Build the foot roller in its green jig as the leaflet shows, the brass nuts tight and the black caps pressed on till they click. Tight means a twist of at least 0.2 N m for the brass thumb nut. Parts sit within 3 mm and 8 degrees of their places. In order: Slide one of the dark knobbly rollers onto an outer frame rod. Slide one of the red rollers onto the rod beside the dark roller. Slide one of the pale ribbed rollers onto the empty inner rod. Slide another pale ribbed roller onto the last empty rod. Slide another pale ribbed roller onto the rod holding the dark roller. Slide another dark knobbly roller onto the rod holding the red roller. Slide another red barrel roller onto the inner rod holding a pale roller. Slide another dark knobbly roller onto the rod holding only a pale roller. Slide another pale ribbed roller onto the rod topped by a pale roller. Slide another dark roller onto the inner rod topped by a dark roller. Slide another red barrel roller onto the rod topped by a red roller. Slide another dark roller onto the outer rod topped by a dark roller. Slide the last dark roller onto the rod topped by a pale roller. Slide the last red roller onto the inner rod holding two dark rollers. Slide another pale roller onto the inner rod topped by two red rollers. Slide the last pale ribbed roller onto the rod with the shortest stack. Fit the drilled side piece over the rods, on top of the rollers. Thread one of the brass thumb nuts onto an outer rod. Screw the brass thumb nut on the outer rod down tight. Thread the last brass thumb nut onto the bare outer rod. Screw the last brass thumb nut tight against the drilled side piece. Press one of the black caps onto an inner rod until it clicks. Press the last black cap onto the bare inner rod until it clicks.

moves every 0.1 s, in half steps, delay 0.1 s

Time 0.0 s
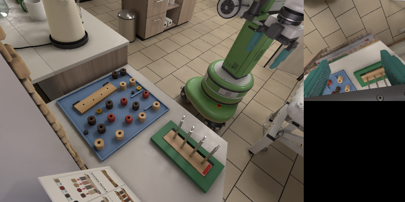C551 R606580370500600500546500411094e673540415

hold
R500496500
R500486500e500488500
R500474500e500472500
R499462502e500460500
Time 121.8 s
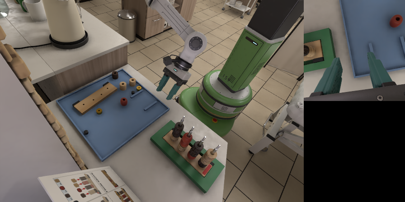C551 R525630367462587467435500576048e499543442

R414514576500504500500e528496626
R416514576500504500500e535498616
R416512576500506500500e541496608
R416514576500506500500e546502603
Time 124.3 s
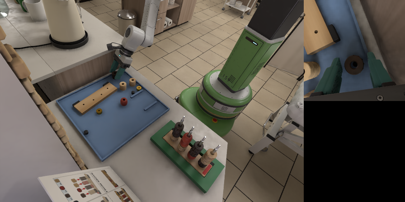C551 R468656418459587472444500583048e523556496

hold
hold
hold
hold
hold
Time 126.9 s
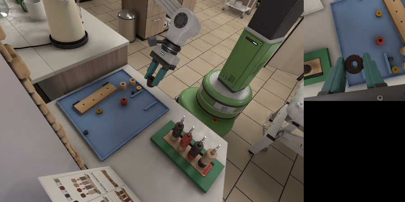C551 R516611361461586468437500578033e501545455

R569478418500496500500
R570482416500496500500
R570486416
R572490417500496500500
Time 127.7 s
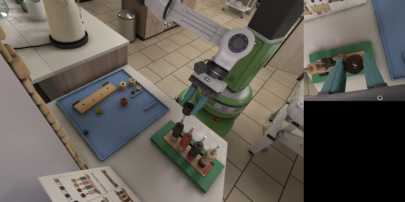C551 R545607325463587467433500574033e506547403

R572500417500496500500
R569502418500496500500
R563502424498496499500
R550500441498496499500
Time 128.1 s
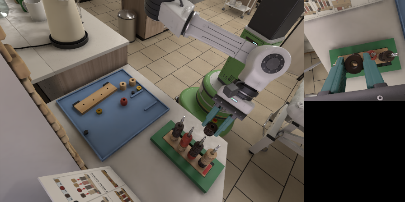C551 R560608308464587466431500573033e516549384

R536500458
R519498477
hold
hold
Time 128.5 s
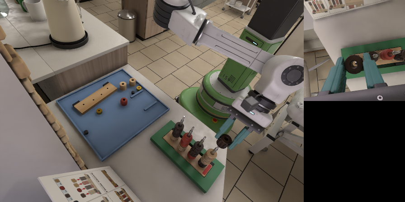C551 R565608302464587465430500572033e521549378

hold
R502500501
R502508501
R502524501
R500536500
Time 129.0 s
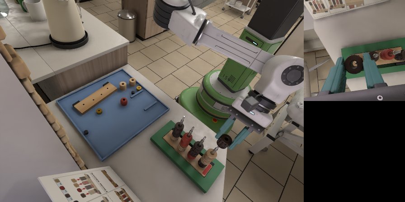C551 R565609302464587465430500572033e521551378

R500542500
R499544502
R499546502e506520500
R502546501
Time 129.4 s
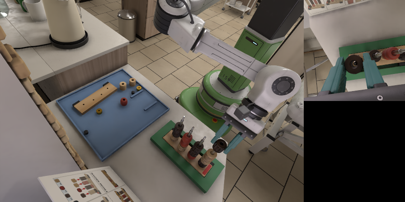C551 R565617302464587465430500572033e522554379

R502540501
R500528500500500500510
R500512500500500500505
hold
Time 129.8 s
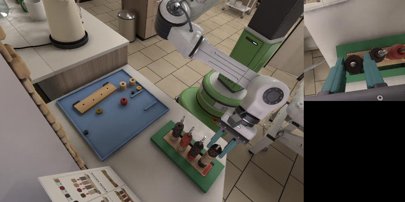C551 R565626302464587465430500572033e523559379

hold
hold
hold
hold
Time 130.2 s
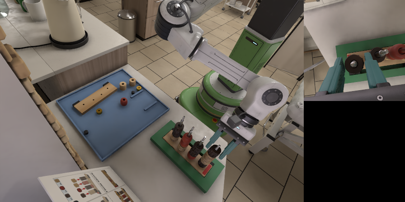C551 R565626302464587465430500572038e523559379

hold
R516488516
R531478532
R535474546
R524478553500500500510
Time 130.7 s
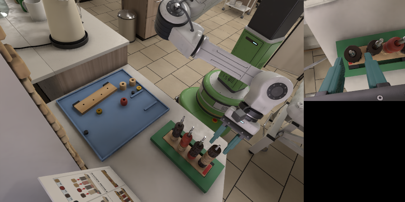C551 R569623307464586465430500572038e523558379

R494492559
R460508565
R436520573e448496575
R428524579
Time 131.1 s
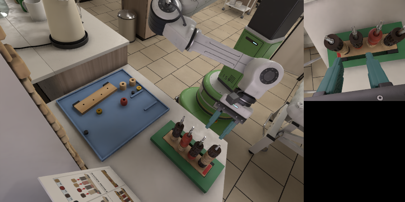C551 R565622320464586465430501572047e518559386

R423526579
R422524578
R418526577502500501500
R415526572
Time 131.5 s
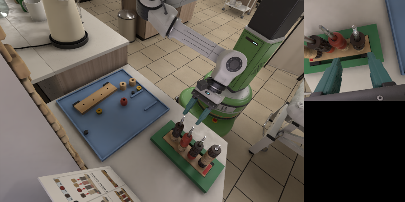C551 R547628339464586465430500572048e505557412

R413526567
R410526564
R405528560
R402526555
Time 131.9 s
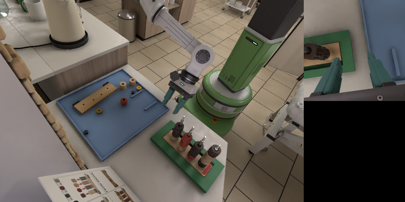C551 R530633351464587465430500572048e501554430

R402526550
R401526548e506488587
R401526548e513504589
R401526548e515506577
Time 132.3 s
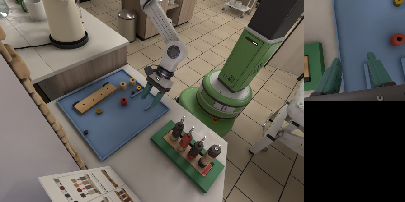C551 R509639361464587465430500572048e500549449

R403526547e520516571
R409524542e518514557
R427518534e511502536
R446514526
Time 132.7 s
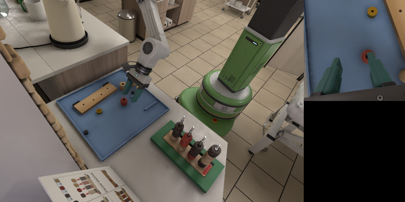C551 R489645371464587465430500572048e504552464

R474506514
R492500506
hold
hold
R501522498
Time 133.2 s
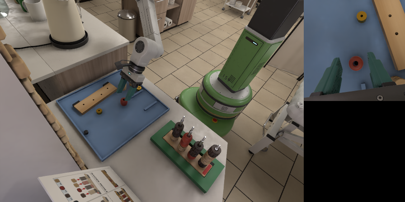C551 R484646373464587465430500572048e505551466

R501544498e512550502
R500552500e520566509
R502542501e519556507
R502526501
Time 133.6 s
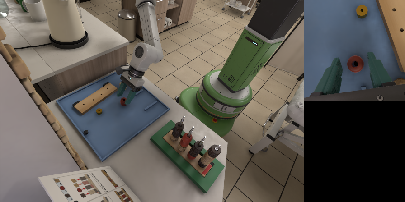C551 R484653373464587465430500572048e507559467

hold
hold
R500498500500500500475
hold
hold
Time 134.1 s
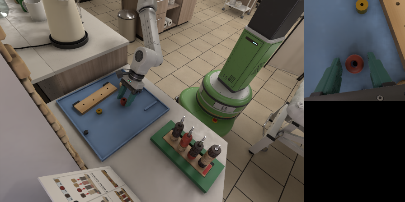C551 R484656373464587465430500572048e508563467

R500500500
hold
hold
hold
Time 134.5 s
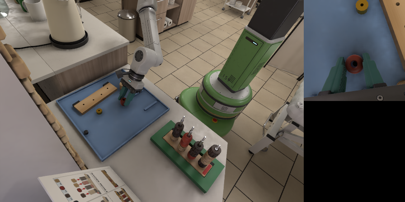C551 R484656373464587465430500572032e508563467

hold
R500476500
R501448498
R506420494
R515408486
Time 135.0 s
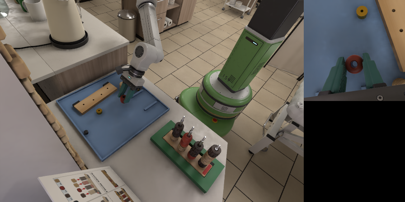C551 R485647373464586465430500572032e506555468

R535410468
R556424450500498500500
R568434439500496500500
R569438435
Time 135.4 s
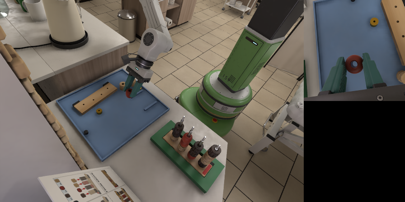C551 R495630363464586464429500571032e502545461

R572440434500498500500
R572442434500496500500
R574446433
R577452432500496500500
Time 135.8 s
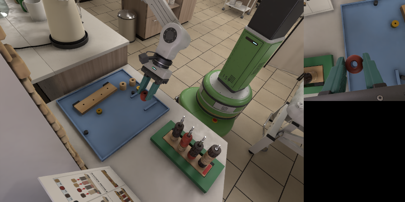C551 R508619351465586464428500569032e500542450

R580458429
R578464428500496500500
R581470427
R583476425500496500500
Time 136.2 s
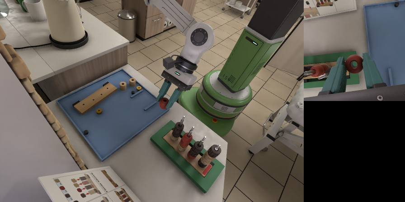C551 R525611336466586463426500567032e499540430

R586482424500496500500
R584488424500496500500
R581494427
R577500432500496500500
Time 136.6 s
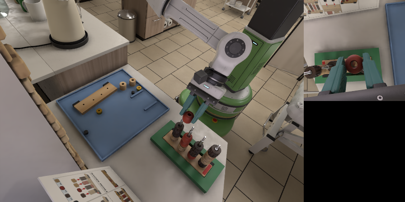C551 R545607318467587462425500566032e506541401

R562502443
R544500460e529502447
R522500480e512496477
R508498494
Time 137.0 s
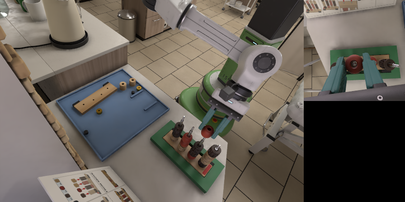C551 R554608309467587462424500565032e512542390

hold
hold
R500500500
R500508500
R499524502
